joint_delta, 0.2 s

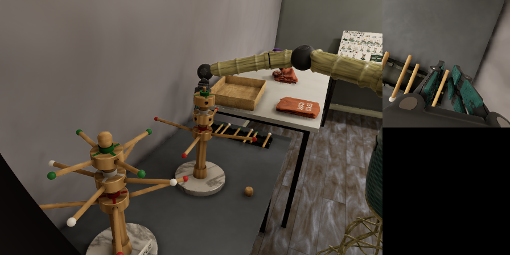R joints 92 33 70 56 -60 -74 -84, 961 -278 119, -6 29 -95, 99 17 -1, 20. Torso joints 619. Camera 330 903 756, 44 -76 -47, -86 -51 2

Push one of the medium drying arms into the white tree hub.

R480510496458514514493500 T498
